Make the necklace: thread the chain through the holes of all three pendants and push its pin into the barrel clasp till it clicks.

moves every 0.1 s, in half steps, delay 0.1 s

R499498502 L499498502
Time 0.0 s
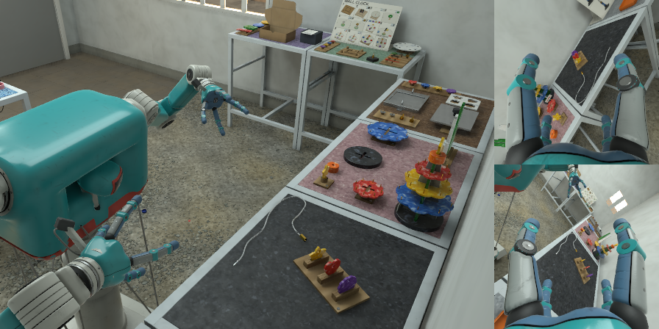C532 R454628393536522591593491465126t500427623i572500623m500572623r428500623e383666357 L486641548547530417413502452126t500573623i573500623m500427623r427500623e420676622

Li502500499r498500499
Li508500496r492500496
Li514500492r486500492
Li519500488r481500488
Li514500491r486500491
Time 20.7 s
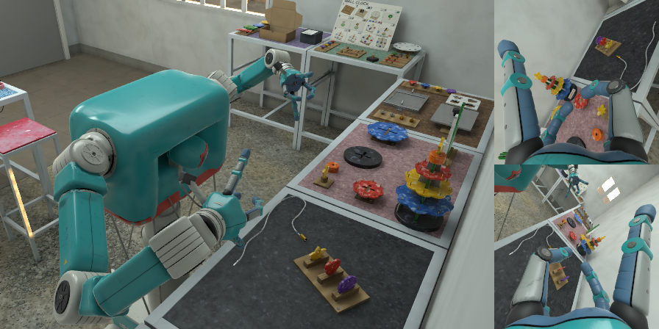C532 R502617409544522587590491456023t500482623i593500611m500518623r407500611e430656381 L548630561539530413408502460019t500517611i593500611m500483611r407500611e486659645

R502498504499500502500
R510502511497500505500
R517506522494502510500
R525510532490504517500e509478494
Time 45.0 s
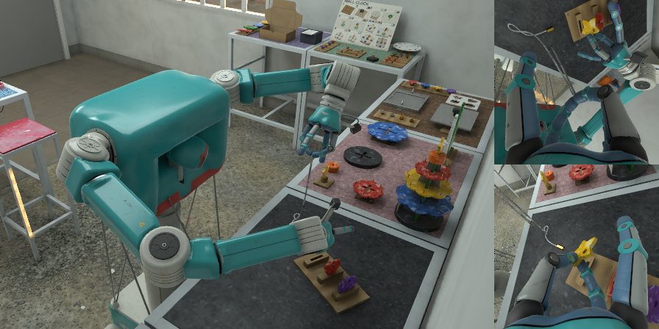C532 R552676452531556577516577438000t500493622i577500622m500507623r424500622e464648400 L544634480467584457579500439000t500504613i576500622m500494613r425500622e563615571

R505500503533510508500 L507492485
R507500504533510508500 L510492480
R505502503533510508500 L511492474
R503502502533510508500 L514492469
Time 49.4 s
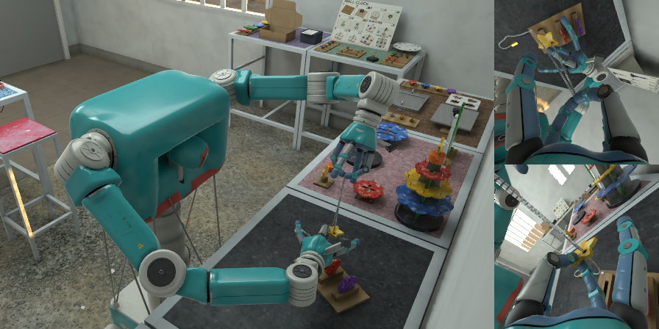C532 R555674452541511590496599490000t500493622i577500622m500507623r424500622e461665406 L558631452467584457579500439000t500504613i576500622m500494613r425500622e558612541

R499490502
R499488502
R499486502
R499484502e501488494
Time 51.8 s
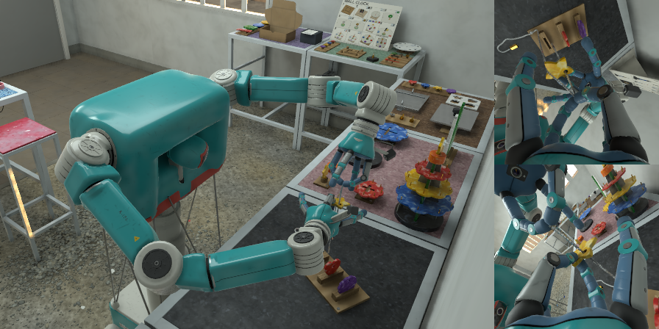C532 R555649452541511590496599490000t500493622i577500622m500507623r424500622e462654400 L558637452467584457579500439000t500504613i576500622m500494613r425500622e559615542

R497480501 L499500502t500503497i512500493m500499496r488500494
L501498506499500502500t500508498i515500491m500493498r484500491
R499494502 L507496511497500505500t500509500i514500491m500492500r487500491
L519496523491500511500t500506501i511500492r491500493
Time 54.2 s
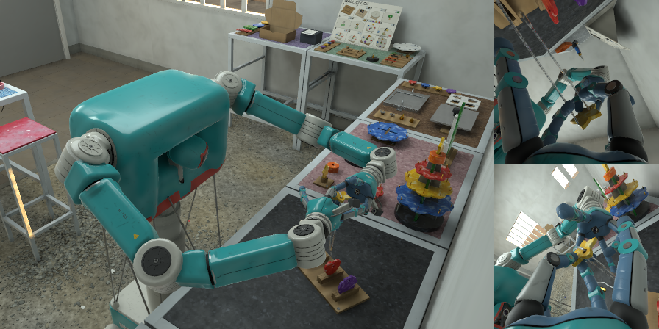C532 R555646452541511591496599490000t500493622i577500622m500507623r424500622e462652399 L561655454433518427575518436013t500513611i596500609m500487611r404500609e558654554

hold
hold
hold
hold
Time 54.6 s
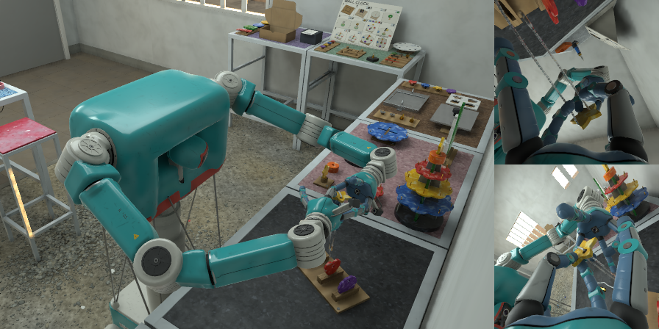C532 R555646452541511591496599490000t500493622i577500622m500507623r424500622e462652399 L561655454433518427575518436013t500513611i596500609m500487611r404500609e558654554

hold
hold
hold
hold
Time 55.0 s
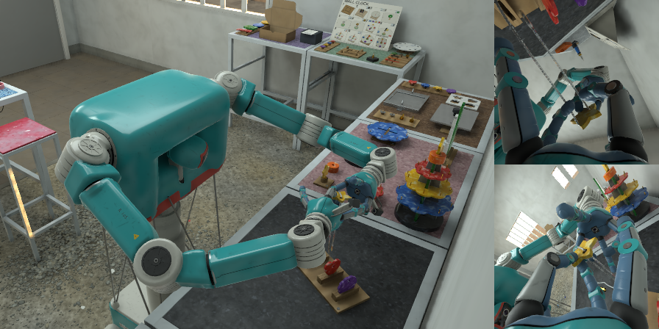C532 R555646452541511591496599490000t500493622i577500622m500507623r424500622e462652399 L561655454433518427575518436013t500513611i596500609m500487611r404500609e558654554

hold
hold
hold
hold
hold
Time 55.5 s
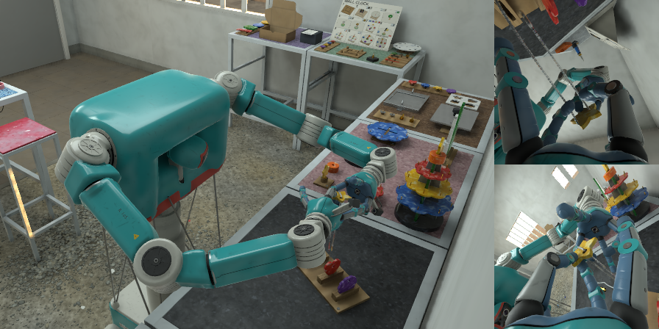C532 R555646452541511591496599490000t500493622i577500622m500507623r424500622e462652399 L561655454434518427575518436013t500513611i596500609m500487611r404500609e558654554

L497496501
L495496497
L491498492
L486498484
L483496482
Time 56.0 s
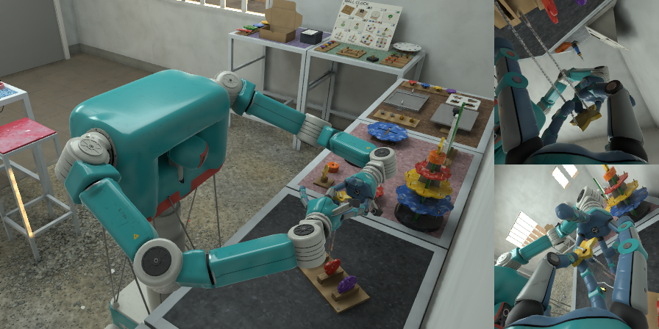C532 R555646452541511591496599490000t500493622i577500622m500507623r424500622e462652399 L560655453434518427575518436013t500513611i596500609m500487611r404500609e557654553

L485496486
L491496492
hold
L498496499
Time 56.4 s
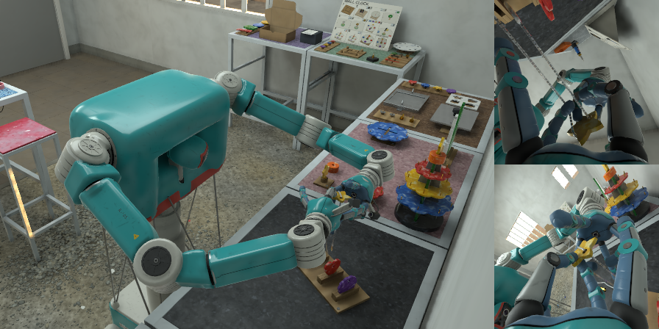C532 R555646452541511591496599490000t500493622i577500622m500507623r424500622e462652399 L558655450433518427575518436013t500513611i596500609m500487611r404500609e557654551

Lt500495500m500504500
Lm500505500
Lt500495500m500505500
Lt500495500m500505500
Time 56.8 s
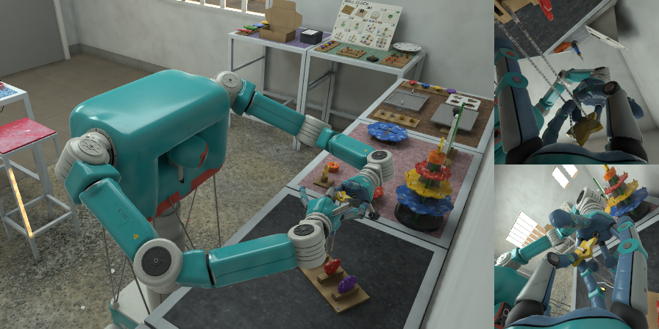C532 R555646452541511591496599490000t500493622i577500622m500507623r424500622e462652399 L558655450433518427575518436004t500509611i596500609m500491612r404500609e557654551

Lt500495500m500505500
Lt500495500m500506500
Lt500494499m500507501
Lt500497498m500504497
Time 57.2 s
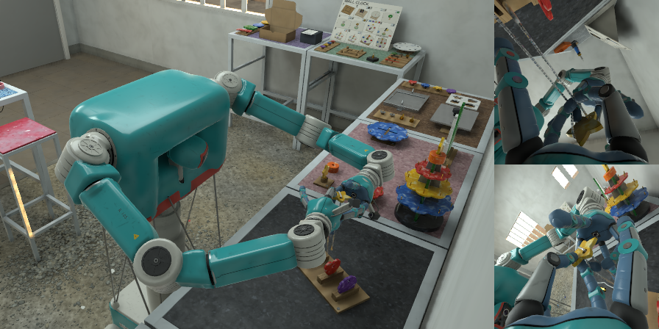C532 R555646452541511591496599490000t500493622i577500622m500507623r424500622e462652399 L558655450433518427575518436000t500506613i596500609m500493614r404500609e557654551

Lt500493495i499500501m500508494r501500501
Lt500491493i496500503m500512491r504500503
Lt500490492i493500505m500514490r506500505
Lt500491493i495500504r505500504
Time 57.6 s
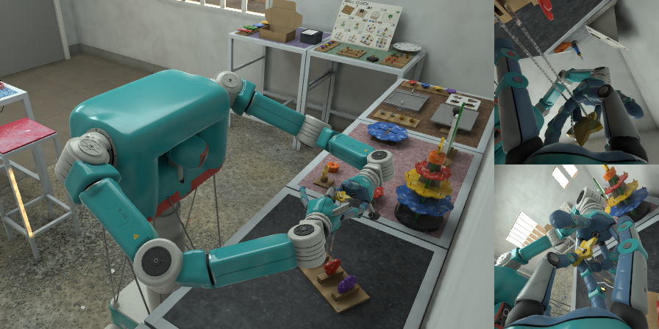C532 R555646452541511591496599490000t500493622i577500622m500507623r424500622e462652399 L558655450433518427575518436000t500505613i593500611m500494613r406500611e557654551

Li495500504m500513491r505500504
Li494500504r505500504
Lr506500504
Li494500504
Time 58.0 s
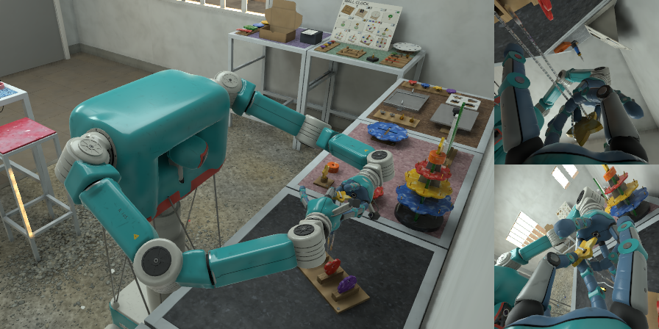C532 R555646452541511591496599490000t500493622i577500622m500507623r424500622e462652399 L558655450434518427575518436000t500503612i586500617m500495613r413500616e557654551

Li494500503r503500502
Li494500503r504500502
Li495500503r504500502
Li495500502
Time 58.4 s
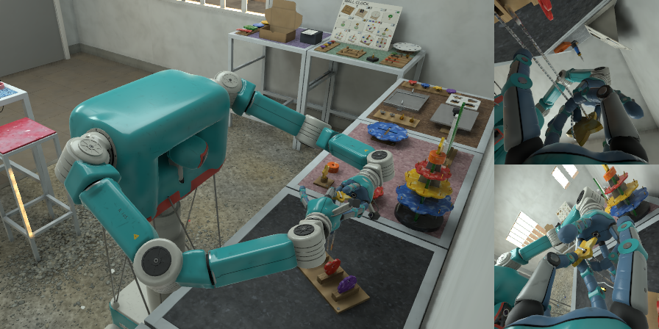C532 R555646452541511591496599490000t500493622i577500622m500507623r424500622e462652399 L558655450434518427575518436000t500503612i579500620m500495613r419500619e557654551

Li496500502r503500502
Lr504500502
Lr503500501
Lr501500500
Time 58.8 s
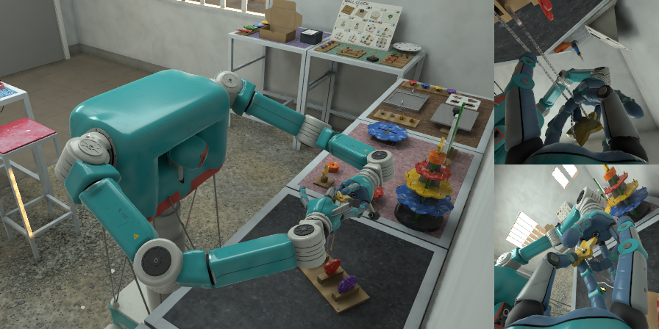C532 R555646452541511591496599490000t500493622i577500622m500507623r424500622e462652399 L558655450434518427575518436000t500503612i576500622m500495613r422500621e557654551

Lr501500500
Lr502500501
hold
hold
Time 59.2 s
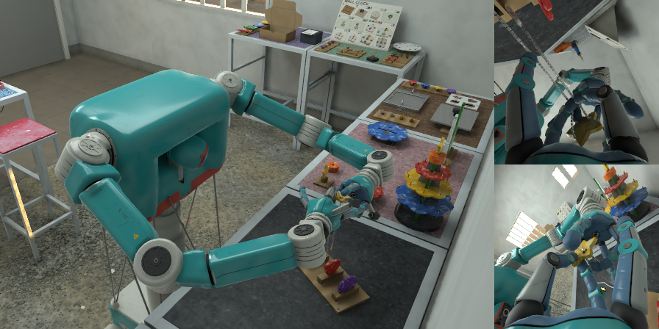C532 R555646452541511591496599490000t500493622i577500622m500507623r424500622e462652399 L558655450434518427575518436000t500503612i575500622m500495613r424500622e557654551

hold
hold
hold
hold
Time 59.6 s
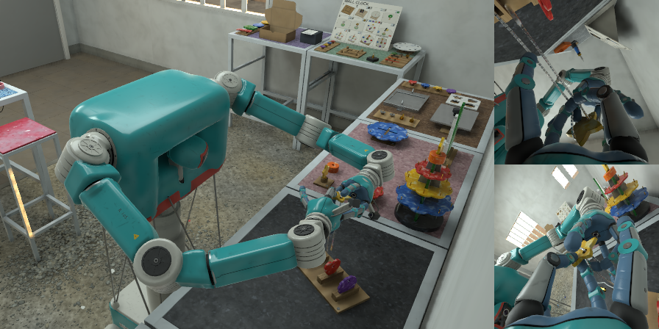C532 R555646452541511591496599490000t500493622i577500622m500507623r424500622e462652399 L558655450433518427575518436000t500503612i575500622m500495613r425500622e557654551

hold
hold
hold
hold
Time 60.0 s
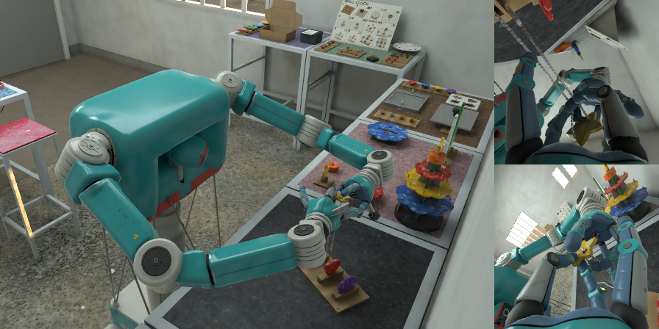C532 R555646452541511591496599490000t500493622i577500622m500507623r424500622e462652399 L558655450433518427575518436000t500503612i575500622m500495613r425500622e557654551

hold
hold
hold
hold
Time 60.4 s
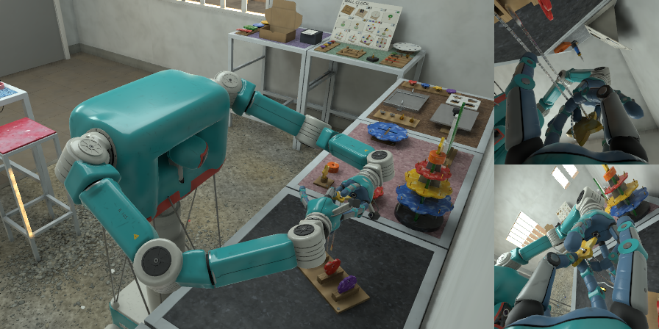C532 R555646452541511591496599490000t500493622i577500622m500507623r424500622e462652399 L558655450434518427575518436000t500503612i575500622m500495613r425500622e557654551

L502498504
L507498507
L518498513
R499498502 L525498517
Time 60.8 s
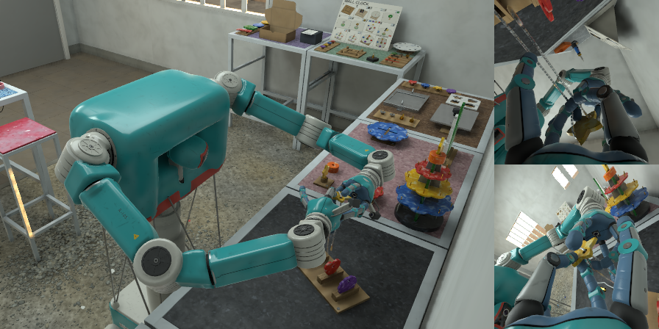C532 R555646452541511591496599490000t500493622i577500622m500507623r424500622e462652399 L560656451433518427575518436000t500503612i575500622m500495613r425500622e557654552

R497502501494498499500 L531500522500498500500
R496504500486496496500 L535500524503496499500
R494506501477496495500 L536500522504494498500
R494510501469494493500 L533500518505492496500
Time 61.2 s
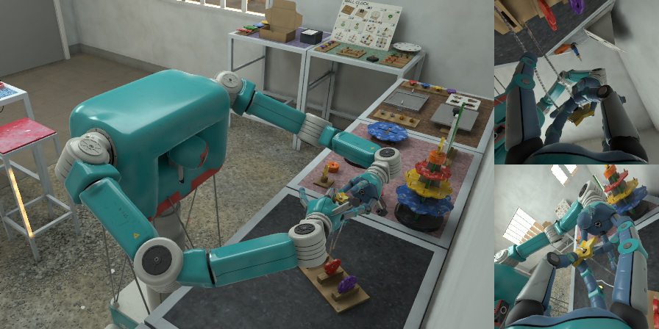C532 R555648452540516590498599483000t500493622i577500622m500507623r424500622e462650398 L567656455435519426576519438000t500503612i575500622m500495613r425500622e558652553

R493512500466494491500 L531500514506488494500
R493514500466494491500e502466489 L526498511508484495500
R492514502466492491500 L521498508510482495500
R492512502466492491500 L520496505510480495500
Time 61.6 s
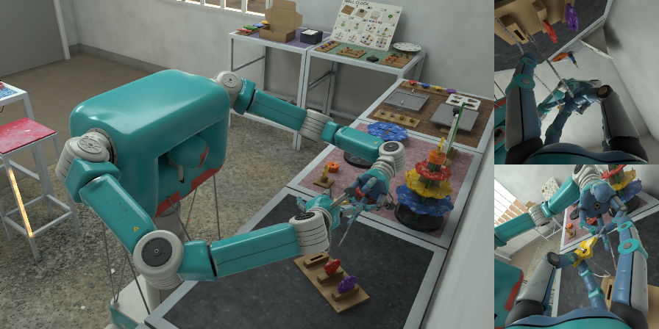C532 R554652452537536586505591460000t500493622i577500622m500507623r424500622e463643397 L573657458443525421582519447000t500503612i575500622m500495613r425500622e560650558

R493514503465494492500 L521496504510480492500
R494514501465494492500 L521496504510480492500
R493514500466494491500 L520496505510480492500
R492514502466492491500 L520496505511480493500
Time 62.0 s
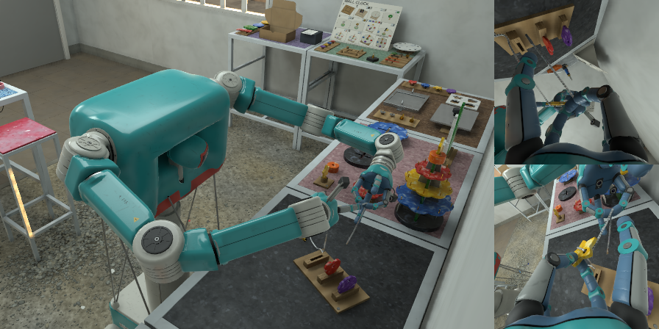C532 R553656452536555576513577438000t500493622i577500622m500507623r424500622e463637395 L579657458457534416590518461000t500503612i575500622m500495613r425500622e561647564

R492512502465492492500 L520496505510480495500
R492514502465494492500 L521496504509480494500
R492514505466494491500 L520498505510482492500
R492514505466492491500 L518498504511482493500
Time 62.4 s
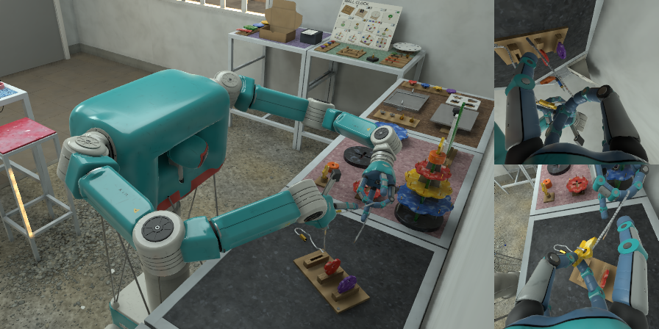C532 R551660452537570561522557421000t500493622i577500622m500507623r424500622e464631395 L584657459472542414596516476000t500503612i575500622m500495613r425500622e562643568

R493512503466492491500 L518500504510482495500
R493514503466494491500e505468503 L517500503509482494500
R491514504466494491500e505468503 L517502503509482494500
R491514504466494491500e507470507 L517502503509484494500
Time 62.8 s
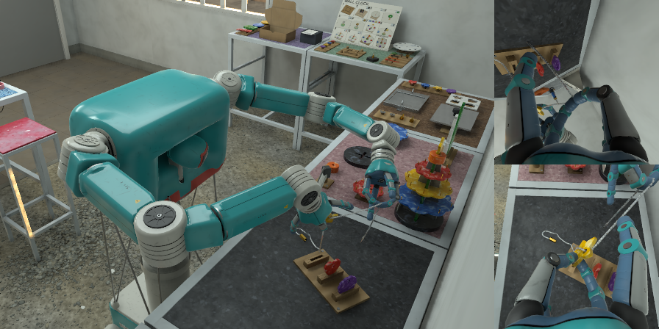C532 R550664452539581543529534411000t500493622i577500622m500507623r424500622e465625396 L588658460485550414599513491000t500503612i575500622m500495613r425500622e563639570

R492516502465494492500 L517504503509484494500
R492514505465492492500 L517502503509484494500
R492518505466492491500 L516504505508484495500
R492518505466492491500 L517504503508484495500
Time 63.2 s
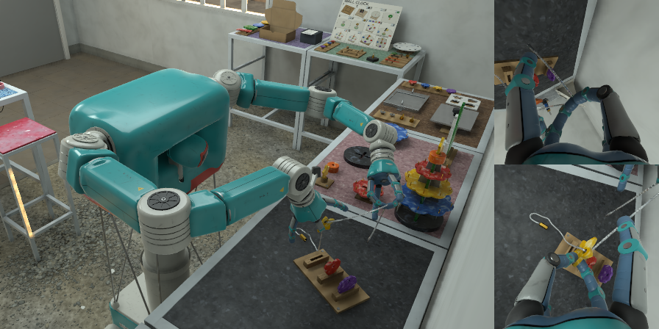C532 R549669452544587521536504407000t500493622i577500622m500507623r424500622e467620398 L593660460499556417599509505000t500503612i575500622m500495613r425500622e563635571

R491524504467494492500 L517504503509484494500
R491526504466494491500 L515502502509484494500
R491530504465494492500 L515504502509484494500
R491528504466492491500 L515504502508484495500
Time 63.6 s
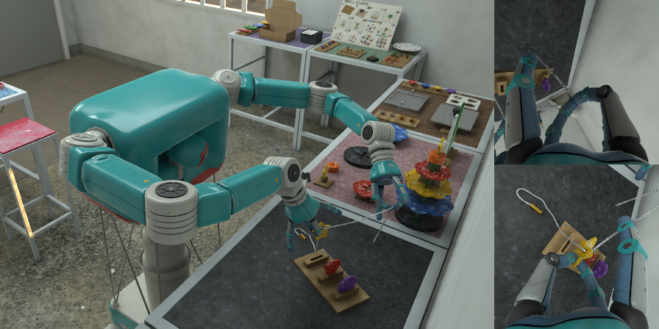C532 R547674451548587503540481410000t500493622i577500622m500507623r424500622e470618402 L596661460510560421599504516000t500504612i575500622m500495613r425500622e564631570

R491530504470494491500e516498519 L512502503508486495500
R492532505475496494500e515498518 L506500501505490496500
R495534504483496497500 L497500501504494498500
R496532502489498498500 L489496498501496498500
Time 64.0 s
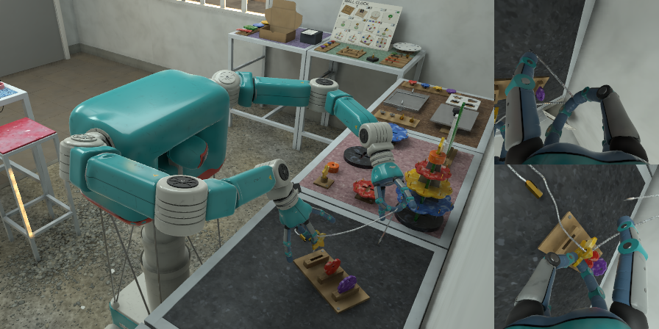C532 R546682452553584487542460418000t500493622i577500622m500507623r424500622e473618406 L599663461519564425597501525000t500504612i575500622m500495613r425500622e564628569

R496530500 L479498496501496498500
R498520499 L473498495
R499510502 L469498493
R499504502 L469496493
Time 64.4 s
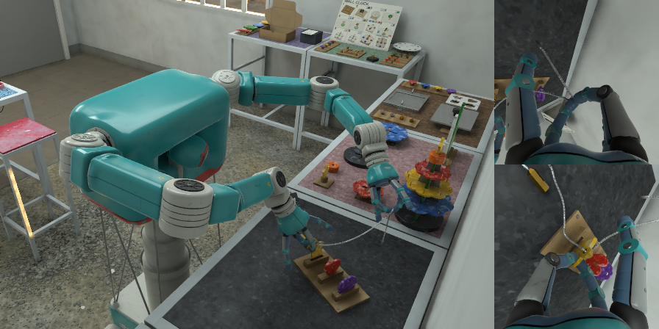C532 R546688451553583484542458420000t500493622i577500622m500507623r424500622e474622406 L594663460521564426596500527000t500504612i575500622m500495613r425500622e564628570

R498502503 L473496495
R497500505 L479496496
R496500507 L483498497
L488498497
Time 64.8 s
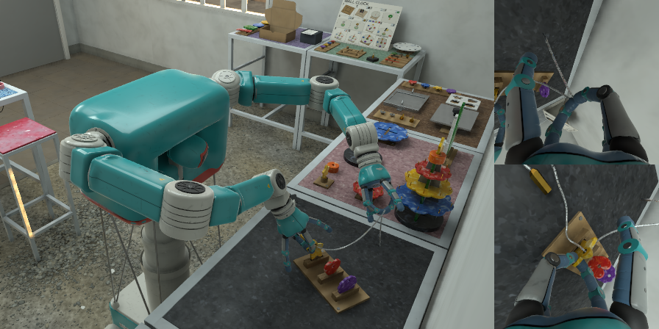C532 R546689452554583484542458420000t500493622i577500622m500507623r424500622e474622407 L590663459521564426596500527000t500504612i575500622m500495613r425500622e564627569

R495500504
R496500502503500499500 L497496501
R499498497515500507500
R502496492525500513500
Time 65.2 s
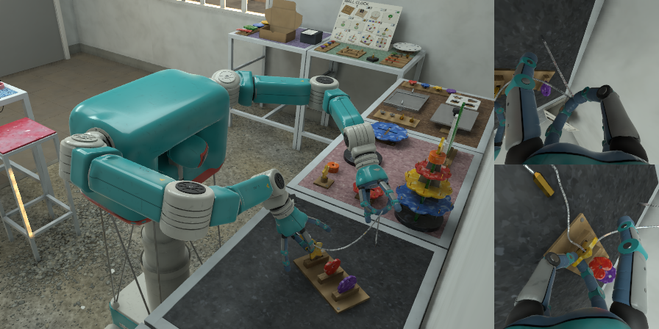C532 R545689453553583486542459419000t500493622i577500622m500507623r424500622e474623406 L588663458521564426596500527000t500504612i575500622m500495613r425500622e564627569

R504496493520500510500
hold
hold
hold
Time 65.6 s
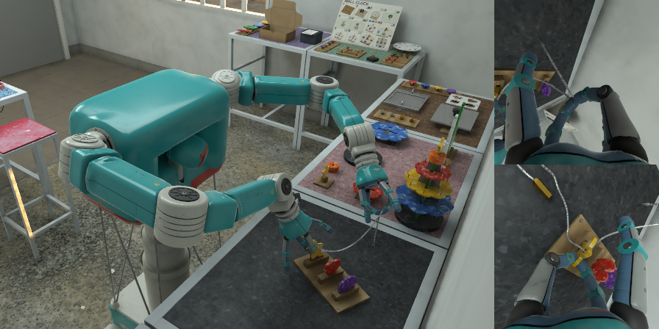C532 R546689452548587496544471415000t500493622i577500622m500507623r424500622e472624404 L588663458521564426596500527000t500504612i575500622m500495613r425500622e564627569

hold
hold
hold
hold
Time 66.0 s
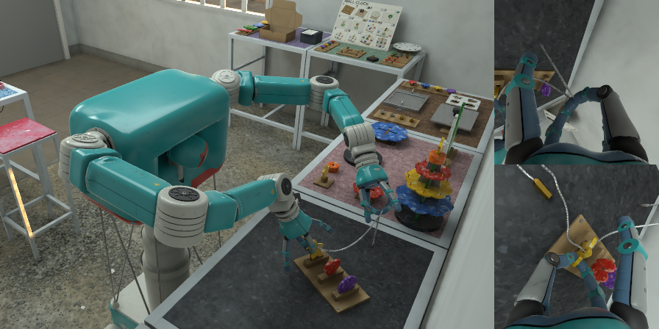C532 R546689452548587496544471415000t500493622i577500622m500507623r424500622e472624404 L589663458521564426596500527000t500504612i575500622m500495613r425500622e564627569

hold
hold
hold
hold
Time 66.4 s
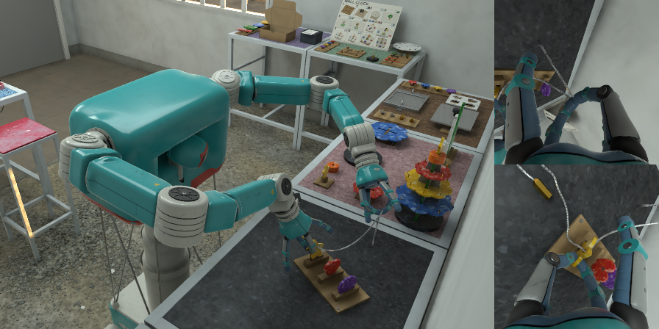C532 R546689452548587496544471415000t500493622i577500622m500507623r424500622e472624404 L589663458521564426596500527000t500504612i575500622m500495613r425500622e564627569

hold
hold
R498496499492500498500
R497494501485500493500
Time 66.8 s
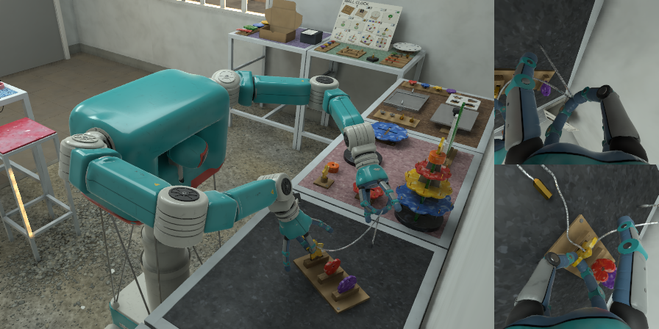C532 R546689451548587495544471415000t500493622i577500622m500507623r424500622e472623404 L589663458521564426596500527000t500504612i575500622m500495613r425500622e564627569

R498496503482500491500
R497500505485500491500e513492517
R497502505490500494500
R497500505i499500500m500479486r501500500
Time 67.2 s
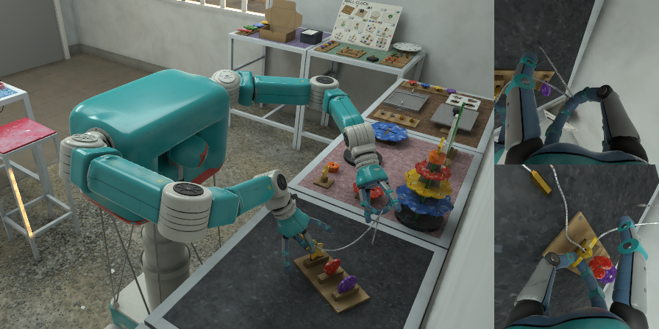C532 R546689452554583485542458420000t500493622i577500622m500507623r424500622e474622407 L589663458521564426596500527000t500504612i575500622m500495613r425500622e564627569

R497500505
R498500503503500502500
R499498497515500507500
R502494492525500513500
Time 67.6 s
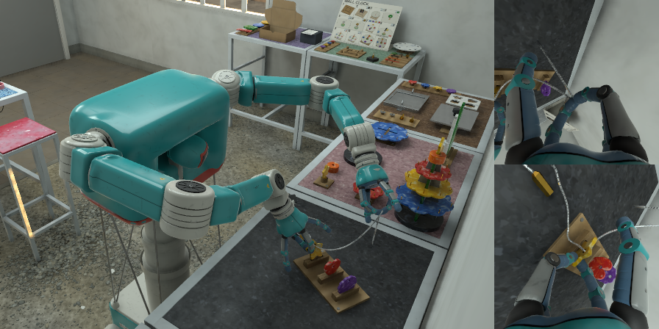C532 R546689452553584486542460419000t500493622i575500622m500507623r425500622e474622406 L589663458521564426596500527000t500504612i575500622m500495613r425500622e564627569

R502494492520500510500
hold
hold
hold
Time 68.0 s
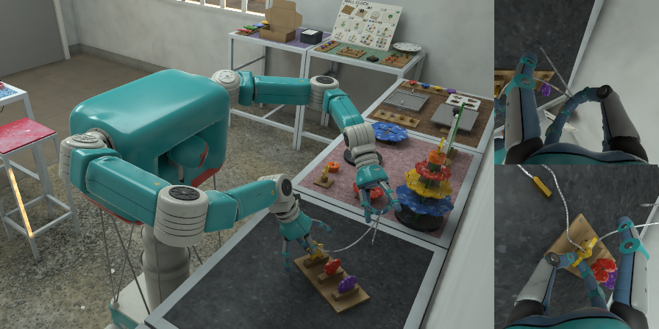C532 R546689451548587496544471415000t500493622i575500622m500507623r425500622e472623404 L589663458521564426596500527000t500504612i575500622m500495613r425500622e564627569

hold
hold
R500498496514500508500
R504498490527500514500
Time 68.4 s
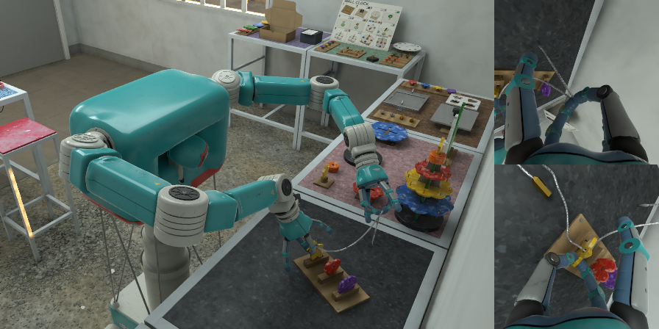C532 R546689451548588497545472415000t500493622i575500622m500507623r425500622e471624403 L589663458521564426596500527000t500504612i575500622m500495613r425500622e564627569

R505500489531500514500
R504502490525500513500
R503504495518500509500
R502504497513500506500
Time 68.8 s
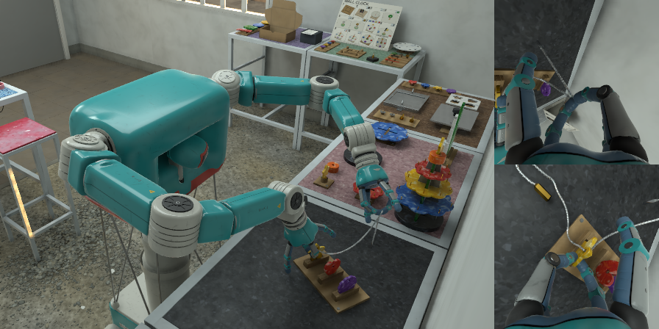C532 R547690449538591515546495411000t500493622i575500622m500507623r425500622e469628400 L589663458521564426596500527000t500504612i575500622m500495613r425500622e564627569

R499502497
R498500499502500501500t500511493m500483490
Rt500504498m500494497
Rt500499500m500501500
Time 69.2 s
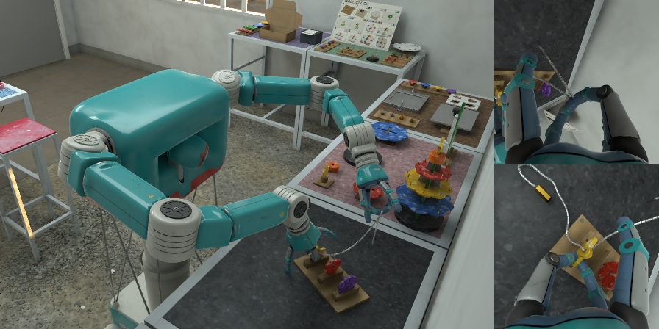C532 R547691449536591519546500411001t500493622i575500622m500507623r425500622e469629400 L589663458521564426596500527000t500504612i575500622m500495613r425500622e564627569

Rt500498500m500502500
Rt500497500m500503499
Rt500496500m500504499
Rt500492500i510500495m500508500r490500495
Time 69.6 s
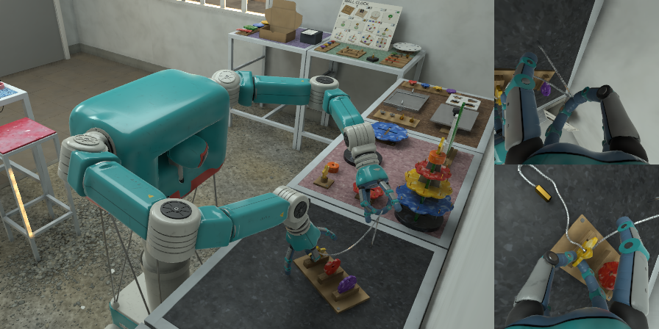C532 R547691449536591519546500411007t500490623i575500622m500510623r425500622e469629400 L589663458521564426596500527000t500504612i575500622m500495613r425500622e564627569

R499496502i512500494r488500494
Ri511500493r488500493
Ri511500492r489500492
Ri510500493r490500493
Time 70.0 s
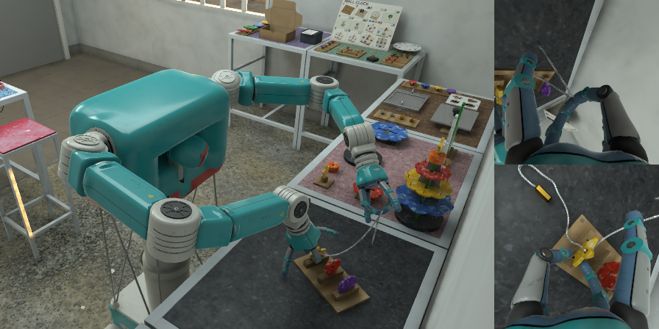C532 R547691449536591519546500411021t500483623i587500616m500517623r413500616e469629400 L589663458521564426596500527000t500504612i575500622m500495613r425500622e564627569

Ri507500495
Rt500499501i504500497r496500497
hold
R497496501r499500499
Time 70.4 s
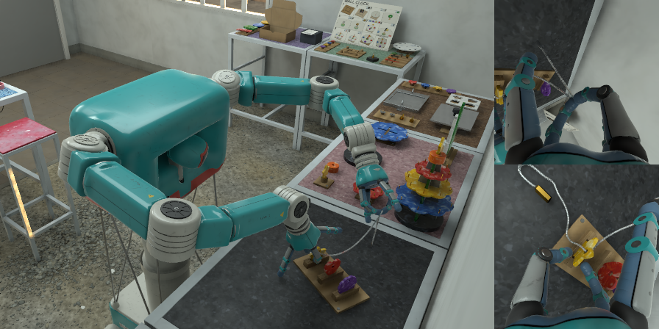C532 R547691449536591519546500411022t500482624i596500609m500518623r404500609e469629400 L589663458521564426596500527000t500504612i575500622m500495613r425500622e564627569

R496490500
R492480498
R488468493r498500498
R487462487
